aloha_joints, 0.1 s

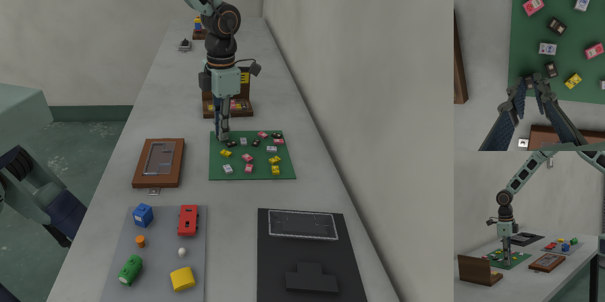R joints -34 46 8 93 -8 41 5, 445 346 829, 0 1 -100, 65 -76 -1, 15. Torso joints 350. Camera 661 -300 1272, -24 76 -60, 95 30 0
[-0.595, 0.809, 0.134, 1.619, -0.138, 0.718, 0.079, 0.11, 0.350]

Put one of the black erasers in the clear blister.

[-0.593, 0.791, 0.137, 1.621, -0.136, 0.733, 0.078, 0.09, 0.350]
